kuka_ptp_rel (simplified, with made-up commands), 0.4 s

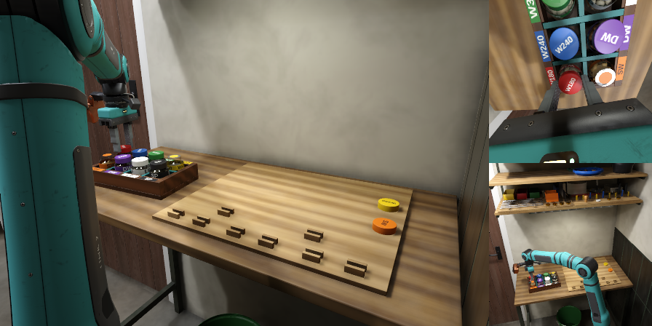R joints -41 10 93 0 76 -54, 587 460 88, 0 0 -100, -100 -9 0, 42. Camera -64 -295 331, 84 44 -31, 46 -89 -2

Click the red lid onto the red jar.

PTP_REL {A1 -0.03, A2 0.13, A3 0.37, A4 0.00, A5 -0.41, A6 0.03}
GRIP(54.7)
